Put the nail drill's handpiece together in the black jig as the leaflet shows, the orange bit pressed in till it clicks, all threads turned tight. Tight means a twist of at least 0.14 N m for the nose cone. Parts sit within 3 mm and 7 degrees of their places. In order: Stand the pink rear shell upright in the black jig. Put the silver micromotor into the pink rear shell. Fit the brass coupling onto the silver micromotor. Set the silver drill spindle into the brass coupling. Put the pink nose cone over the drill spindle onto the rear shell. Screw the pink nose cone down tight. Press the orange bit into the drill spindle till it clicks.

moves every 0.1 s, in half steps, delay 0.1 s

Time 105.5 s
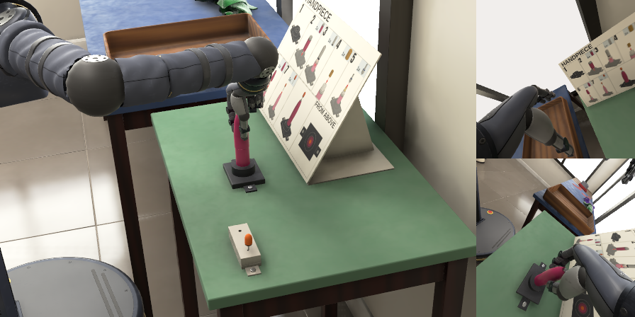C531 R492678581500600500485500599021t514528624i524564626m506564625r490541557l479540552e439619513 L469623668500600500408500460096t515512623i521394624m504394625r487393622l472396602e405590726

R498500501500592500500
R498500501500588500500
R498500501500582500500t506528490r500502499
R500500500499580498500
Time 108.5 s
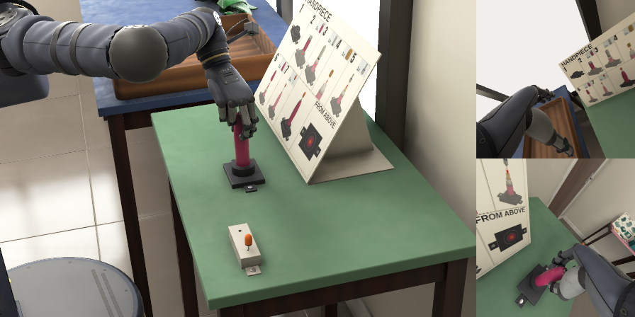C531 R492678581501600501549500413021t510528624i525564626m506566626r490543556l478541551e454614529 L469623668500600500408500460096t515512623i521394624m504394625r487393622l472396602e405590726

Rt499498500i500501500m501503500
R498498501498502501500t500497500i500502500m500504500
Rt501495500i500506499m500505500r500499501l500500501
R500500500t503490500i500513499m500510500r500498504l500500503
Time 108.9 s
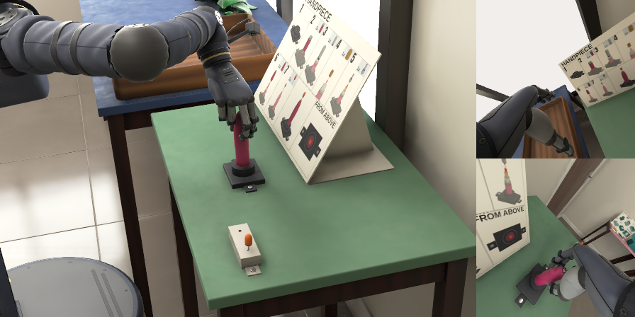C531 R492678581500600500547500412027t510526624i526566626m506569626r490543556l478541551e454613529 L469623668500600500408500460096t515512623i521394624m504394625r487393622l472396602e405590726

Rt504492500i498511499m500507499r500499503l500499503
Ri498506500r500499506l501498505
Rt502499500i499500500r500499505l500499503
Rr500500504l500500503
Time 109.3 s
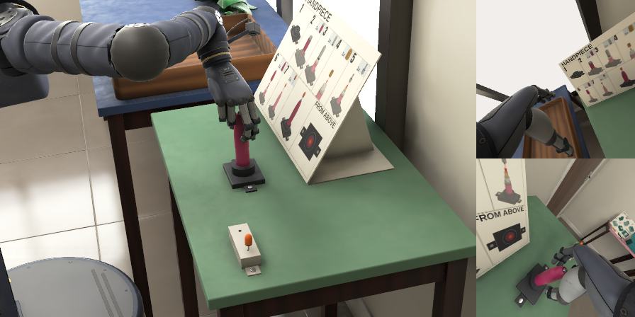C531 R492678581500600500547500412046t513517624i524578625m506577625r490541560l478540555e454613530 L469623668500600500408500460096t515512623i521394624m504394625r487393622l472396602e405590726

R500498500t501500500i500499500r500500502l500500502
R500496500r500500502
R500494500
R500490500l501500501
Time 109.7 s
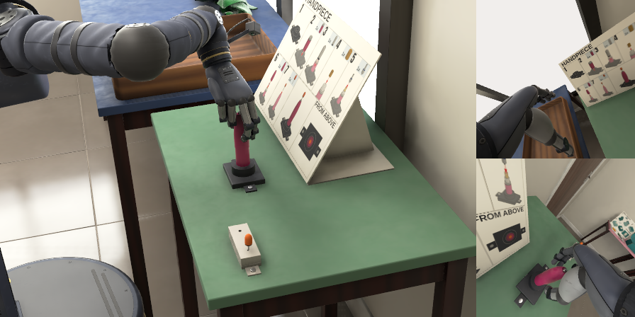C531 R492678581500600500547500412045t515517624i524577625m506577625r490541565l478540558e454613530 L469623668500600500408500460096t515512623i521394624m504394625r487393622l472396602e405590726

R500476500
R496456497r500500501
R494434492l500499501
R488428477500496500500
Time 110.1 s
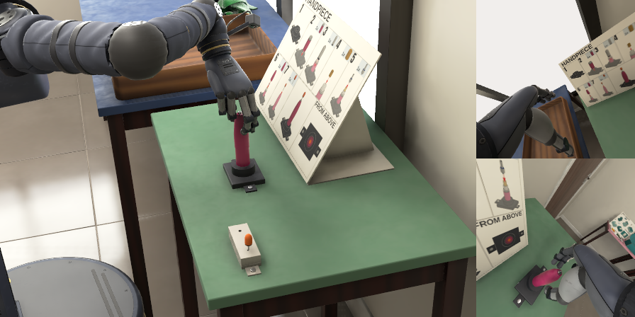C531 R492672581500600500547500412045t515517624i524577625m506577625r490541566l479540559e454612529 L469623668500600500408500460096t515512623i521394624m504394625r487393622l472396602e405590726

R476450442500490500500
R467476413500484500500
R469494399500480500500
R476506395500480500500
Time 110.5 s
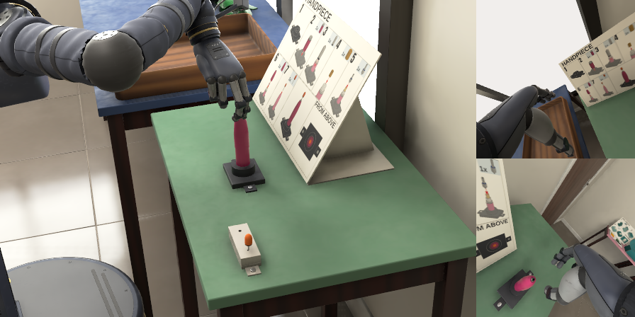C531 R487661570500600500553500415045t515517624i524577625m506577625r490541566l479539560e443614517 L469623668500600500408500460096t515512623i521394624m504394625r487393622l472396602e405590726

R483514396498480501500
R491520398498480501500
R498526399500480500500e395572465
R506530397499480498500e402566478
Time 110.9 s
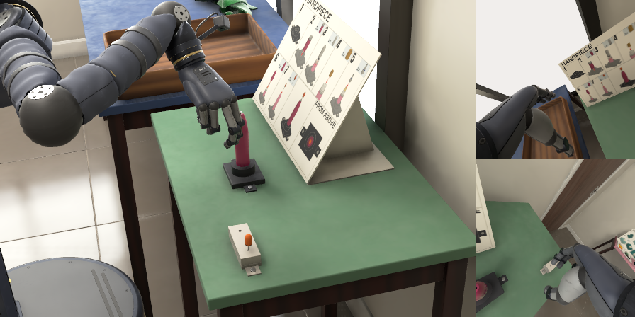C531 R483664547500600500566500424045t515517624i524577625m506577625r490541566l479539560e419628501 L469623668500600500408500460096t515512623i521394624m504394625r487393622l472396602e405590726

R514534399499480498500e414552487
R522538402498480501500e430534492
R531544409500480500500e452526499
R535548418499480498500
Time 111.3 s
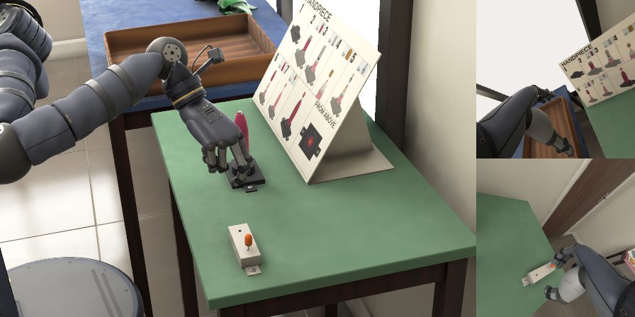C531 R486671524500600500576501435045t515517624i524577625m506577625r490541566l479539560e400640498 L469622668500600500408500460096t515512623i521394624m504394625r487393622l472396602e405590726

R534548436499480498500
R527544456499482498500
R516534480499484498500
R506522494499488498500
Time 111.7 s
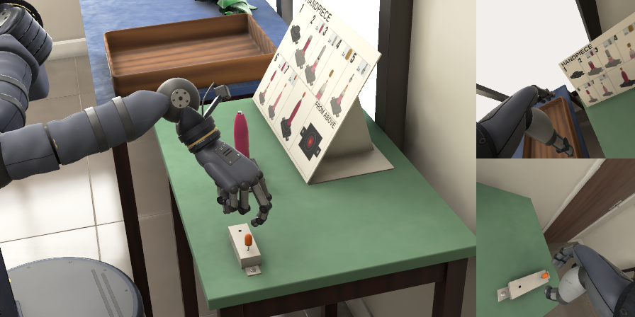C531 R493682510500600500585500447045t515517624i524577625m506577625r490541566l479539560e395642498 L469623668500600500408500460096t515512623i521394624m504394625r487393622l472396602e405590726

R501510502500494500500
R501502502500498500500
hold
R500500500
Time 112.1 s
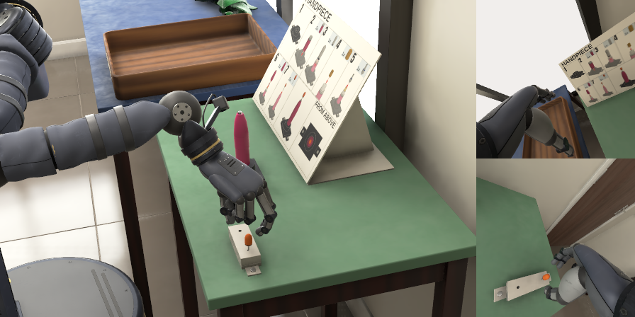C531 R494685509500600500588500452045t515517624i524577625m506577625r490541566l479539560e394642498 L469623668500600500408500460096t515512623i521394624m504394625r487393622l472396602e405590726

hold
hold
R500510500t500501500i500498500m500499500
R503524501t500510500i500490500m500491500e501508502
R503532501t500512500i500488500m500489500
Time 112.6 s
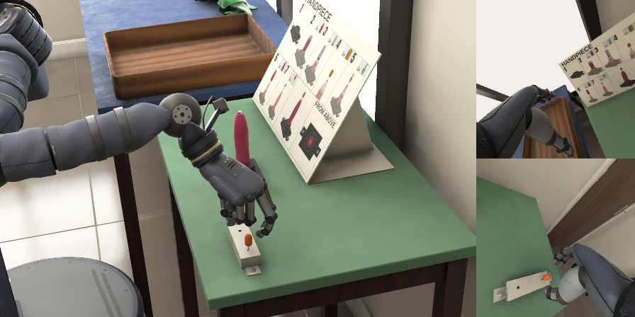C531 R494686509500600500588500452044t515518624i524576625m506577625r490541566l479539560e394642498 L469623668500600500408500460096t515512623i521394624m504394625r487393622l472396602e405590726

R500532500t500511500i500488500m500489500
R498524501t500510500i500489500m500489500
R498514501t500509500i500495500m500490500
R500506500t500502500i499495500m500495500
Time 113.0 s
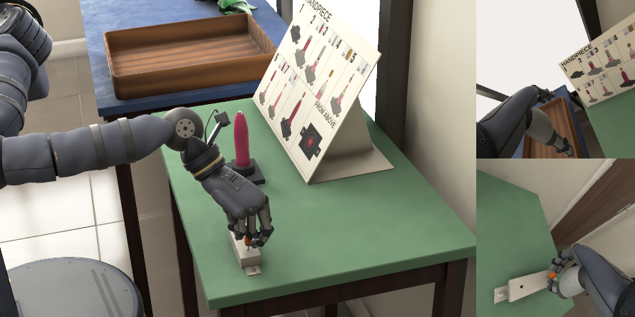C531 R494692509500600500588500452015t515532624i524560626m506562625r490541566l479539560e394643498 L469623668500600500408500460096t515512623i521394624m504394625r487393622l472396602e405590726

Rt500503500m500497500
Rt501503499i499496499m500498499r500500499
Rt501510497i499494498m500495498r500500497l501501498
Rt502516495i499492497m500493497
